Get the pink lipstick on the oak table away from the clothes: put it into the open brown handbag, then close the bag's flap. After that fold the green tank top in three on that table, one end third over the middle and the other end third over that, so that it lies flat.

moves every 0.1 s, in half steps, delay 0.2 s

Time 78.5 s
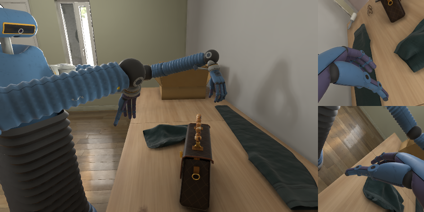C519 R468572407499600503478497597059t578554628i526632634m506626645r488607640e378534312 L576573487498600507477492597061t515497643i523421642m506421643r489421637e473546568

Rt480522486i500506493m500514488r498513489
Rm500506493r499508492
R496498500t492504499r500506494
R498500504500504500500m500501499r500504496
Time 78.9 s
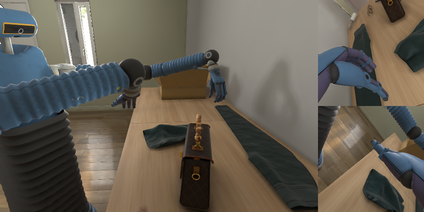C519 R468572407499600503478497597032t566618584i527660612m504671619r482659616e378534312 L576573487498600507477492597061t515497643i523421642m506421643r489421637e473546568

R500504510502508498500t498501500
R503512520504516498500e502510502
R507522530508524496500e504516502
R510528541510530494500e504522502
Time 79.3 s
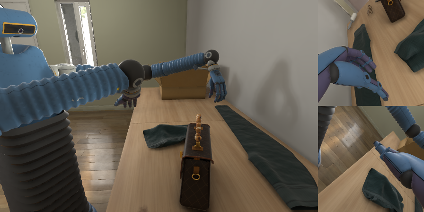C519 R468574409500600505484495599031t563620584i527661611m504672617r482663612e378535312 L576573487498600507477492597061t515497643i523421642m506421643r489421637e473546568

R510534545510534494500e502526500
R512532547512534495500e500522500
R510532547512536495500
R510532547512536493500
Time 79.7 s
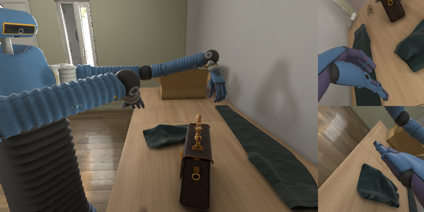C519 R471580417504599510504490599031t562620584i527661611m504672618r482663612e377537311 L576573487498600507477492597061t515497643i523421642m506421643r489421637e473546568

R510534547512536493500
R512534547512536495500
R512534549510536494500e513484513
R512534549510536492500e519468519
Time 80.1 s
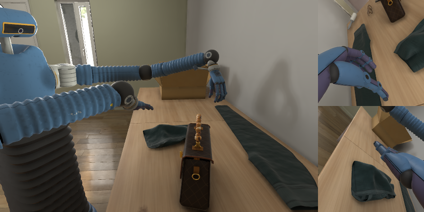C519 R475589429512598517532480593031t562620584i527661611m504672618r482663612e377539311 L576573487498600507477492597061t515497643i523421642m506421643r489421637e473546568

R512532549510536492500 L496494500
R510532547510534494500
R508530544510532494500e529496529
R506532546510532494500e525558521
